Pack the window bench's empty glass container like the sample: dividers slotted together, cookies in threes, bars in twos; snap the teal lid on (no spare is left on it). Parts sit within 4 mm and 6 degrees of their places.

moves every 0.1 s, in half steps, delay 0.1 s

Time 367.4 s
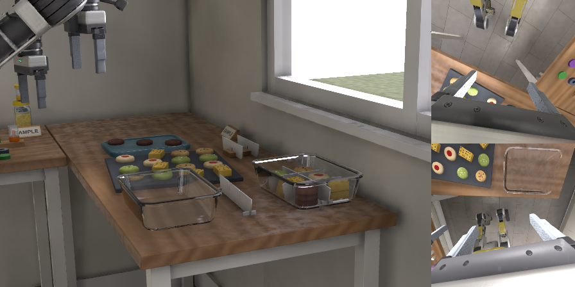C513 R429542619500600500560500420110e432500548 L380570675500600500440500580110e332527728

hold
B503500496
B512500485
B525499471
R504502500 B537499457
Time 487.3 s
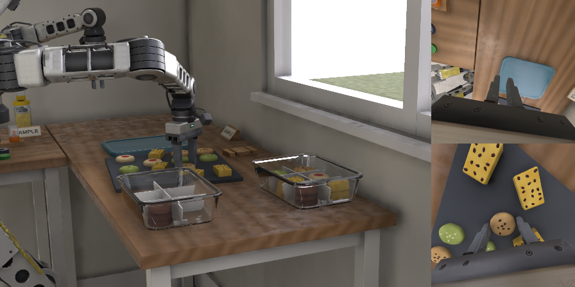C513 R478617684500600500449500414056e462536619 L405573771500600500593500537015e337535788

hold
R500500500500502500497
R500500500
hold
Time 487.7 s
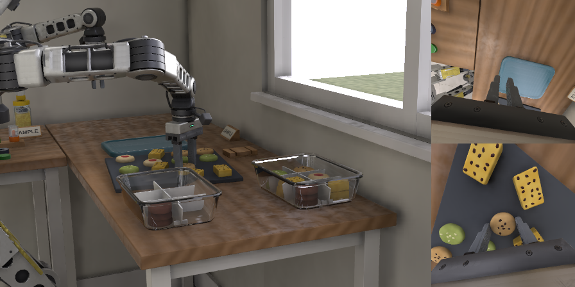C513 R478617684500600500448500414053e462536619 L405573771500600500593500537015e337535788

R500500500500498500496
R500500500500498500509
hold
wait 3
R500470500
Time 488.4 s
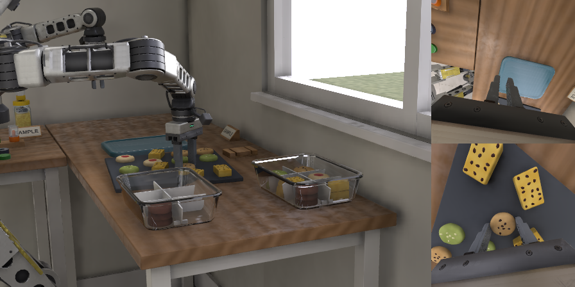C513 R478617684500600500449500414053e462536619 L405573771500600500593500537015e337535788

R501436498
R499412487 L498500499
R495410468e492452456
R495434436e488462428
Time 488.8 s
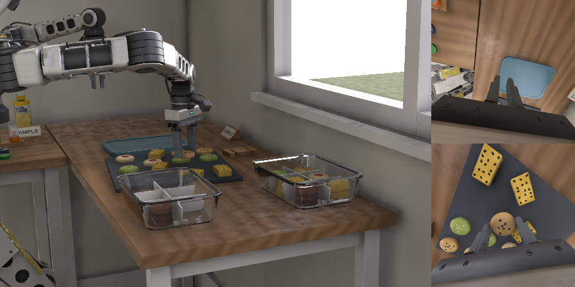C513 R477603682500600500449500414053e461528612 L405573771500600500593500537015e337535788

R494468407500498500500e483482407
R493490392
R494498390500498500500
R492502389499498502500
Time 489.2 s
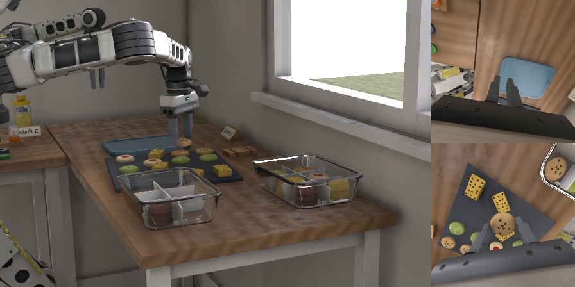C513 R476596662501600501450501413053e456526591 L405573771500600500593500537015e337535788

R492502389499498502500
R492502389500498500500
R493502392498498499500
R494508407
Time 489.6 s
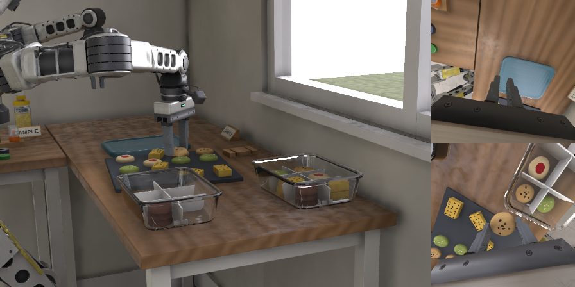C513 R475596638501600501451501413053e444532570 L405573771500600500593500537015e337535788

R496514428
R501518455
R506518481
R506512496
